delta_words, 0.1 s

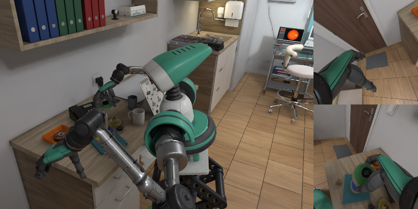R -263 656 1249, 6 94 -34, -98 -1 -20, 82, tips 15 -1 125, 24 95 126, 6 96 125, -10 43 56, -22 42 51. L -264 541 587, 0 100 0, 99 0 -15, 96, tips 15 12 123, 21 -106 124, 4 -106 125, -13 -107 122, -28 -104 102. Base. Camera 914, 1 46 89, 100 -3 0

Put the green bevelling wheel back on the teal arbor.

R down 10 close 15t501526500i499487501m500487499r500500500l500500500 L right 0
